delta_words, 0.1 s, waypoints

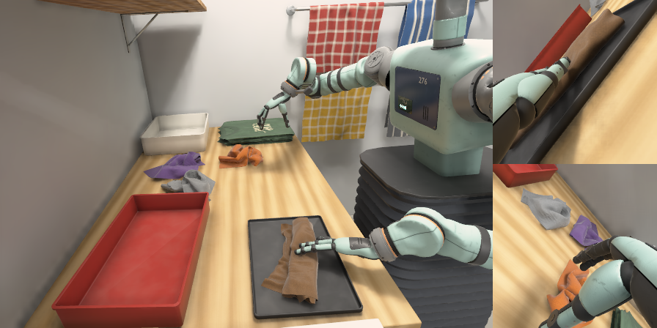R 82 304 945, 0 100 0, -100 0 -6, 78, tips 13 -6 105, 18 85 106, 3 84 105. L 170 494 477, -32 94 7, 92 33 -21, 26, tips 47 -87 63, 23 -122 80, 4 -129 86. Base. Camera 1258, -2 43 90, 100 5 0

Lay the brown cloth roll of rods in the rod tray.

R right 1 up 1 away 1t500500500i500500499m500500500 L left 11 down 2 away 2 tipaway 0 close 1t500500500i500500500m500501501 B500500500
